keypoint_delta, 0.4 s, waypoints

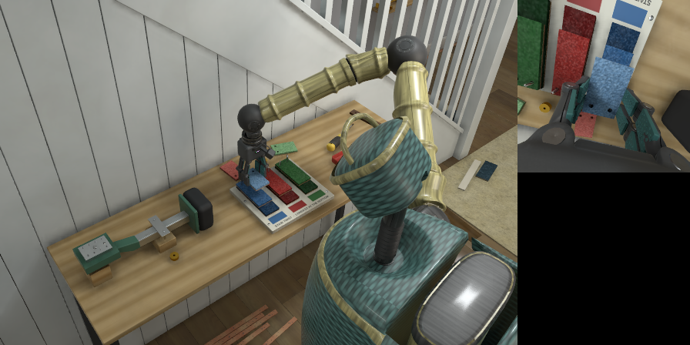R -15 1191 1289, 1 100 0, -80 0 -60, 55. Camera 1289, 0 68 74, 100 -1 0

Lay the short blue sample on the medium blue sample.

R486506509491501495506500506
